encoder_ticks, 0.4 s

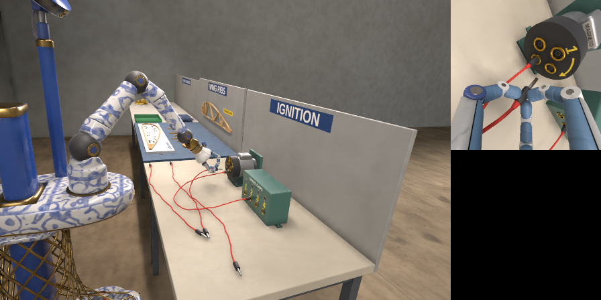R joints -37 40 -23 110 5 -7 77, 644 148 101, 67 2 -74, 39 -85 34, 12, tips 0 -17 132, 9 5 131, -13 8 131. Torso joints 584. Base. Camera 198 -1091 625, 35 89 -30, 93 -35 7
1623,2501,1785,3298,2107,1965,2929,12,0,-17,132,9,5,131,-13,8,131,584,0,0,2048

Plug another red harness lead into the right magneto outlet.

1630,2538,1775,3236,2122,1998,2933,0,0,-10,128,10,5,132,-7,0,124,584,0,0,2048
